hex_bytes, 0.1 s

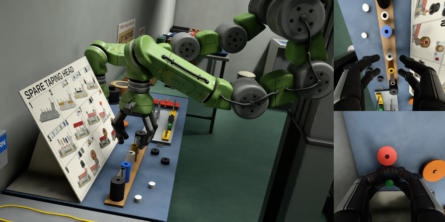R -208 511 1163, 0 100 0, 99 0 -12, 0, tips 18 -5 146, 18 6 146, -18 16 146, -18 -16 146. L -41 426 865, 0 100 0, -97 0 25, 43, tips 18 30 147, 18 -29 146, -18 -29 147, -18 30 147. Base. Camera 525, 5 35 93, 99 -13 0

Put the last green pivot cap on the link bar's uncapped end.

8018027C7800800800FFF800800800800800800800800800800800800800800800800800800A91800800800800800800800800800800800800800800800
